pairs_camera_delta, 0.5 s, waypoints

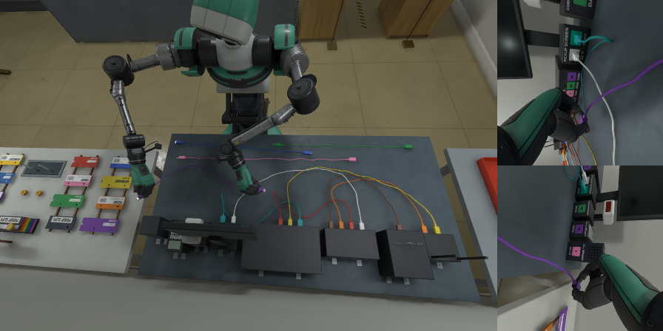R -439 117 918, -43 77 48, 72 61 -34, 4, tips 15 33 124, 16 60 126, 6 45 63, -10 43 57, -22 42 51. L 40 98 930, 74 37 56, 15 -90 40, 2, tips 15 -35 124, 16 -60 125, 7 -44 63, -10 -42 57, -22 -41 52. Base. Camera 939, -8 -41 -91

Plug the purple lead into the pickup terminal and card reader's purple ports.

R: position x=+33 y=+7 z=-7 rotation rx=-0.6 ry=-3.4 rz=-7.3 grip=-4 thumb thumb_x=+1 thumb_y=+7 thumb_z=-2 index index_x=+1 index_y=-8 index_z=-2 middle middle_x=+0 middle_y=+0 middle_z=+0 ring ring_x=+0 ring_y=+0 ring_z=+0 little little_x=+1 little_y=-1 little_z=+0 | L: position x=-9 y=+4 z=-33 rotation rx=+1.5 ry=+7.0 rz=+15.3 grip=-2 thumb thumb_x=+2 thumb_y=-16 thumb_z=-6 index index_x=+2 index_y=+17 index_z=-6 middle middle_x=+0 middle_y=-1 middle_z=-1 ring ring_x=+0 ring_y=+0 ring_z=+0 little little_x=+0 little_y=-1 little_z=-1 | base forward=+0 left=+0 turn_left=+0.0
